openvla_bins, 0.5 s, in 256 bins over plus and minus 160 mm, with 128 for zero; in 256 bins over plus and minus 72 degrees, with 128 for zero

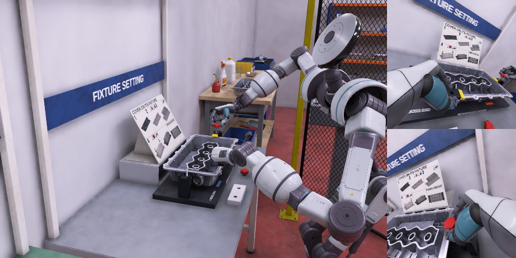R 143 -31 2197, -30 81 -51, -93 -12 35, 20, tips 22 30 153, 23 84 155, 9 56 79. L 144 145 1696, 19 35 92, 96 12 -24, 11, tips 23 -40 153, 22 -87 155, 9 -56 79. Base. Camera 832, 1 -95 -30

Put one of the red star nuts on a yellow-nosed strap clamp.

128 128 128 128 128 128 9 128 128 128 128 128 128 128 128 128 41 122 99 128 129 129 0 128 128 128 128 128 128 128 128 128 128 128 128
